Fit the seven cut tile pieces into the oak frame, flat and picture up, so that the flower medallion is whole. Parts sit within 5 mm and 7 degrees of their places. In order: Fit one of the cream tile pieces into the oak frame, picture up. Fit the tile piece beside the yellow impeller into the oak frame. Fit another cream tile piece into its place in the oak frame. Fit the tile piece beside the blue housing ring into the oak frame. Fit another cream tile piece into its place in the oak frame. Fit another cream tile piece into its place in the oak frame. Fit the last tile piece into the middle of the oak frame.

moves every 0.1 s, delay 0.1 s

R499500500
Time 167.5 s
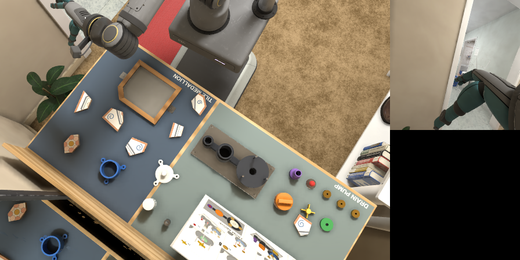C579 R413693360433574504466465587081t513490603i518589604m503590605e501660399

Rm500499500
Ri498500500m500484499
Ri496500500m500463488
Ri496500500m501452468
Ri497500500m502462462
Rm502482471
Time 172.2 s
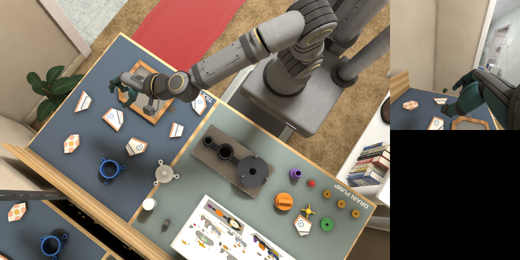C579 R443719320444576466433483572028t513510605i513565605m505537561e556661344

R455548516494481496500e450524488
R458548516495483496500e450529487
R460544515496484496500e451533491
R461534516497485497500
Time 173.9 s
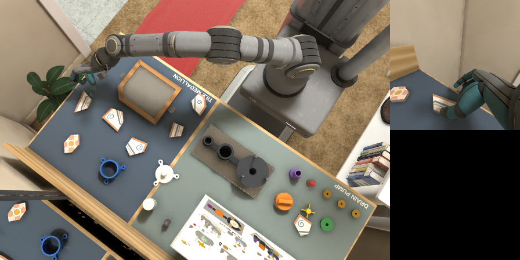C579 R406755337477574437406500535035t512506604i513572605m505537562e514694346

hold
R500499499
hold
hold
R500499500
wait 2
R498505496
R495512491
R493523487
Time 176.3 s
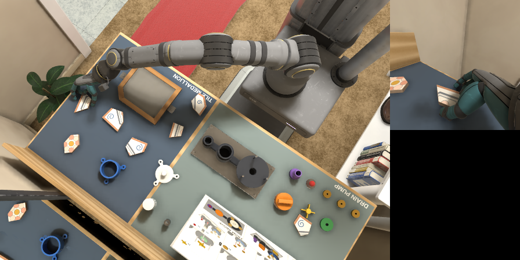C579 R403768332477574437406499534036t513506604i513572605m505537562e511703346

R500499499
hold
hold
hold
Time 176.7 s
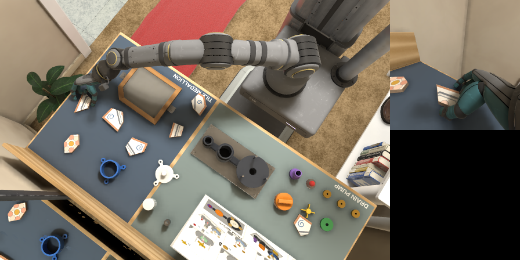C579 R403768332477574437406500534035t513506604i513572605m505537562e510703346

Rt499500501
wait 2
R501500499500501499500
R502500499i500497500
Rt500502499i500494500
hold
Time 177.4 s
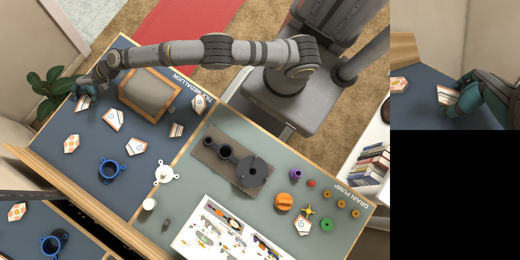C579 R404768332477574437406500534035t513507605i513571605m505537562e511703346

Ri500495500
R500499500t500504500i500495500
Rt500505500i500495500
Ri500496500
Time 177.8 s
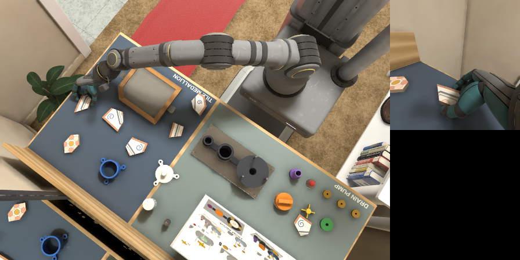C579 R404768332477574437406500534029t513509604i513565605m505537562e511703346

Rt500505500i500495500
Rt500504500
Rt499500500i499500500
Rt500504499i500497499
Rt500508499i501492498m500500497
Rt501511499i502489498
hold
Rt501511498i501489498m500500497
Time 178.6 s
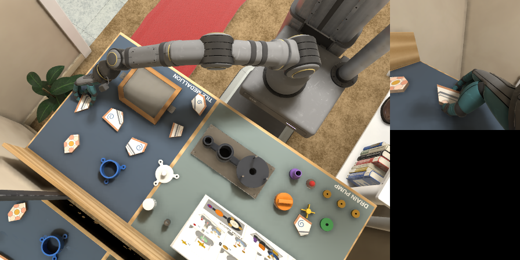C579 R404768332477574437406500535022t513514604i513560605m505537560e511703346

hold
Rm500500497
Rm500500497
R500499499
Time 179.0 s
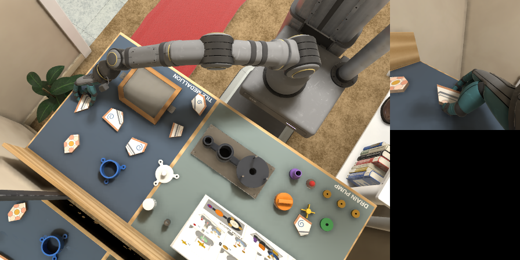C579 R404768332477574437406500535021t513515604i513560605m505537557e511703346

R500494499
R500489500500501500500m500500498
R502483501500503500500
R505481501500507500500
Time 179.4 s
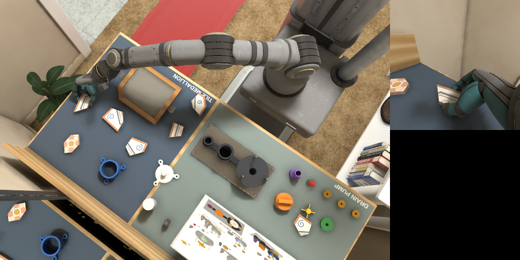C579 R404766332477574437406500535021t513515604i513560605m505537554e511702345

R508482502500513500500
R511486503500518500500m500501499
R514491505500521500500
R516494505501523500500
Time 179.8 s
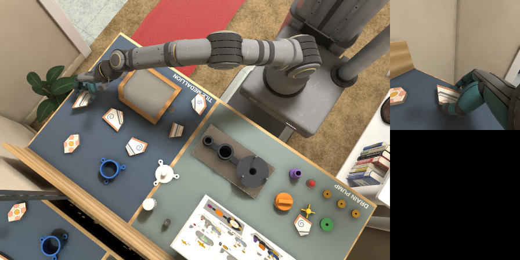C579 R406760333467574441413500549021t513515604i513560605m505537553e515694343

R518497504501523500500e517480481
R520499504501524500500
R521500505500524499500
R522500505500524500500
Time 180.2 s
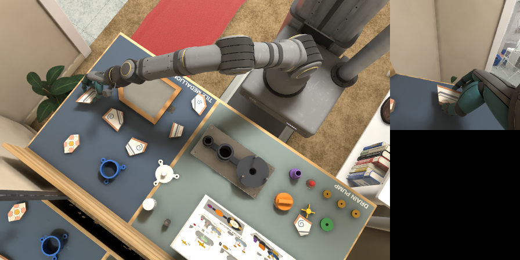C579 R412759335453574453430500571022t513515604i513560605m505538553e521687336

R522499506500524500500
R523500505501524500500
R524500505500524500500
R525500505500524500500
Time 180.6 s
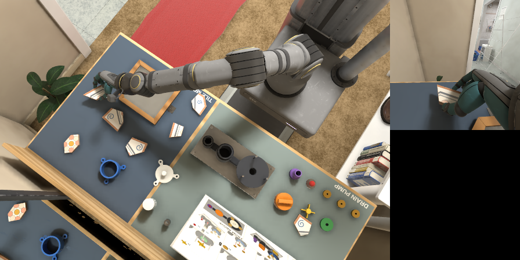C579 R419759337441574468453500588022t513515604i513560605m505538553e526684327

R526500505500524500500e512496489
R527500505501524500500e511497489
R528500505501524499500e510498490
R529500505500524499500
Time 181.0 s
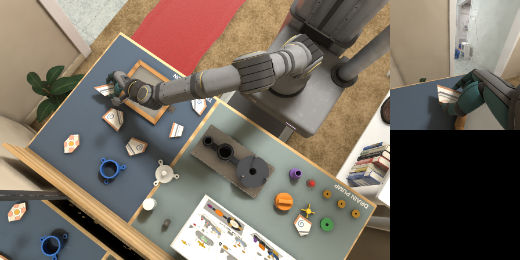C579 R428759340434574486479500598022t513515604i513560605m505538553e531683324

R530500505500523500500
R531500506500524500500
R532500506500524500500
R533500506500524500500
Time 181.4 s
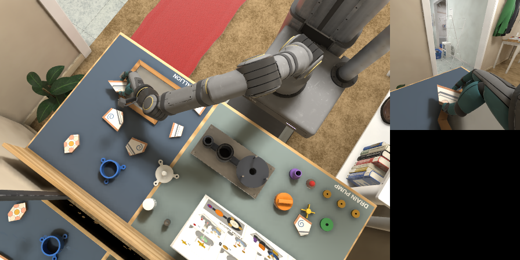C579 R437759342433574503504500600022t513515604i513560605m505538553e533682321

R534500506500524500500
R535500507500524499500
R535501506500523499500
R534503506500522499500
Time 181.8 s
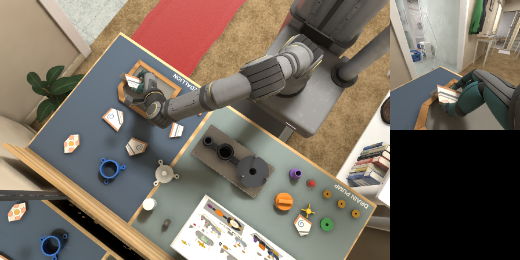C579 R450759345437574523535500594022t513515604i513560605m505538553e535681320

R530505506501520500500
R526506505501517500500
R518508504500511500500
R511509502500507500500
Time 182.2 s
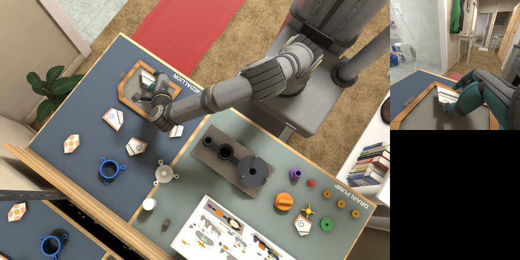C579 R460760348444574536554500584022t513515604i513560605m505538553e536681319

R504507501
R501504500
hold
hold
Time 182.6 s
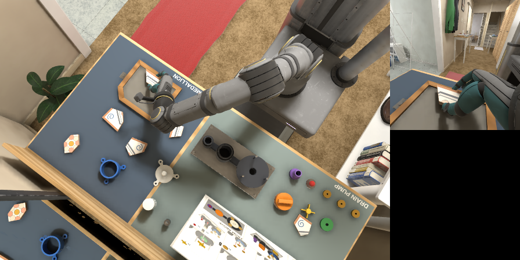C579 R463763348446574540559500581022t513515604i513560605m505538553e535682318

R501500499t500511499
R502502498
R502503498
R501504498
R500503499
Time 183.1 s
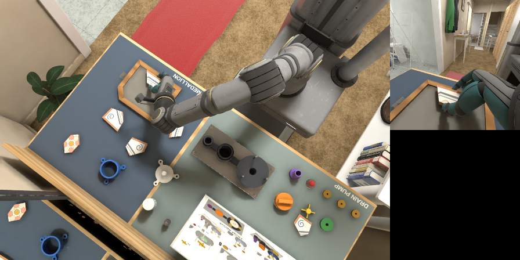C579 R464764348446574540559500581022t513515605i513560605m505538553e535682318

R500502500
hold
R501500501
R501500501
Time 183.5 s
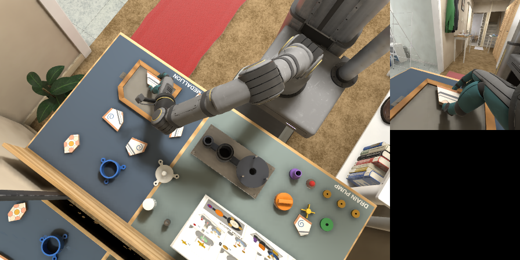C579 R464764348446574540559500581022t513515605i513560605m505538553e535683318

R501500501t500508499i501492499
Rt500503500i500497500
R500500501t500499500i500501500
Rt500499500i500501500
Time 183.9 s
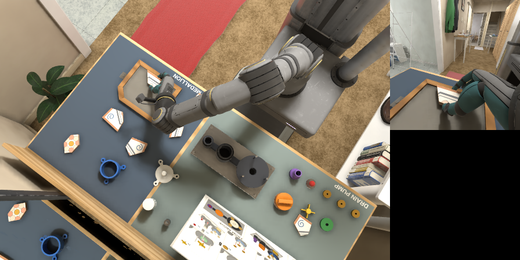C579 R464765348446574540559500581022t512514605i513560605m505538553e535683318

Rt500498500i500502500
Rt500498500i500503500
Rt500497500i500504500
Rt500499500
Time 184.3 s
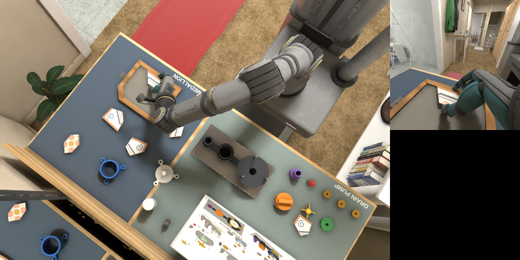C579 R464765348446574540559500581026t512512605i513562605m505538553e535682318

Ri500503500
hold
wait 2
R500493500
R501485499500499500500t501498500i500504500m500500501
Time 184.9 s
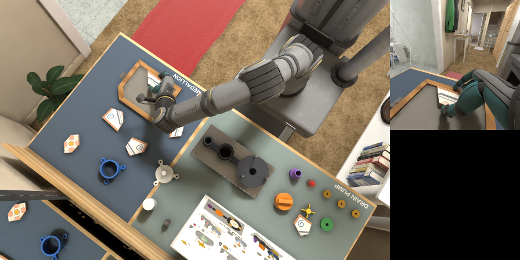C579 R464765348446574540559500581028t512511605i513566605m505538553e535683318

R504470496t501492500i500509500m500499505
R509458492499498499500i500509500m500498506e522477509
R518450485499496499500m500499506
R528449477499494499500m500500505
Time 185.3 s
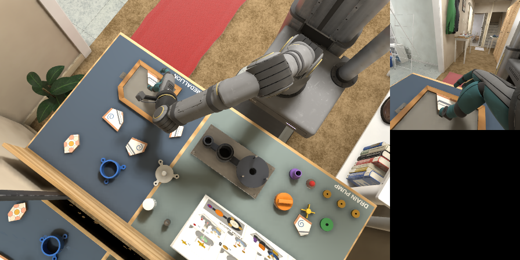C579 R466754346446575538557500582038t513505605i513574605m505536558e539678320

R536453469500492499500
R542460464500491498500
R546467460499490498500m500500501
R548473458499489498500m500500501
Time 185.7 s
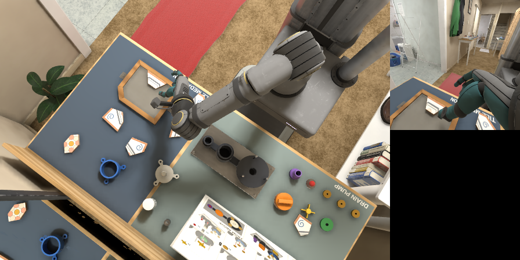C579 R478739336443576532549500587040t513503605i513575605m505537561e552667327

R550478456499488498500
R551483455500488497500
R551487455500487497500
R552491454499487497500
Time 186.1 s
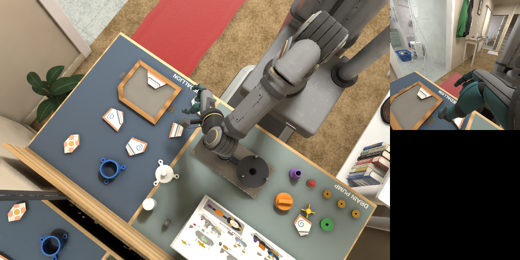C579 R495731320441577523536500593041t513503605i513575605m505537562e562662335

R552495454499486497500
R552498453499486497500
R552501453500486496500
R551502453500486496500
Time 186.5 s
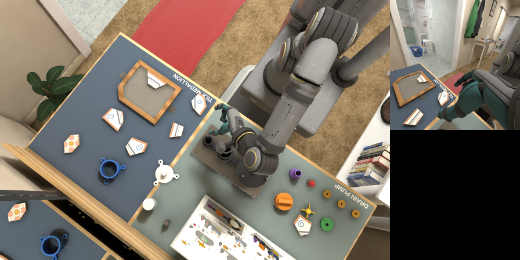C579 R513729304440579512520500598041t513503605i513575605m505537562e567661337

R551504453500485496500
R551505454499484496500
R551506454499483496500
R550506454500482496500
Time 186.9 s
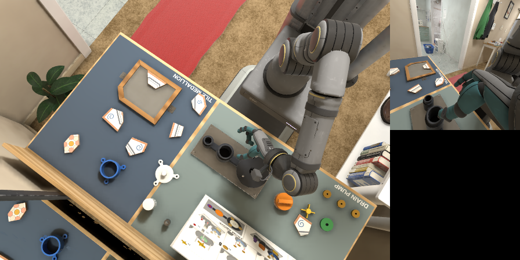C579 R529730290442581503505500600041t513503605i513575605m505537562e570662332

R550507453500482496500
R549509454500481496500
R549512454500480495500
R548513454501479495500
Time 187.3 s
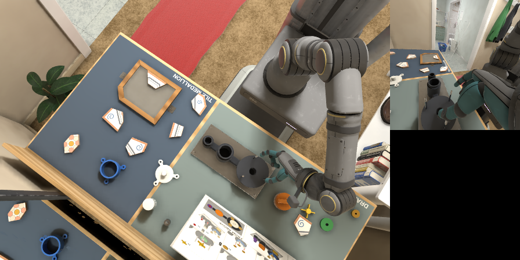C579 R549733271447584490480500598041t513503605i513575605m505537562e574665324

R547515454501478495500e519518473
R545518455501477496500
R541520457501476496500
R537522460502475496500
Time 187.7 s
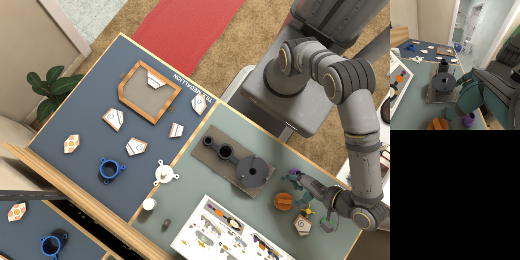C579 R565739255456587479456500590041t513503605i513575605m505537562e579671314

R532524464503475495500
R529526467503475495500
R524527471503476496500
R519527474502477497500
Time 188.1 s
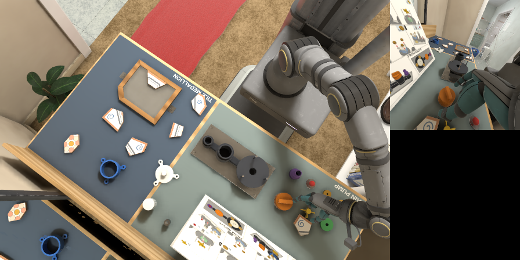C579 R577748242468590471432500573041t513503605i513575605m505537562e584678307

R513525479502480497500
R509522485502484497500
R505516491501488498500
R502511494501492499500
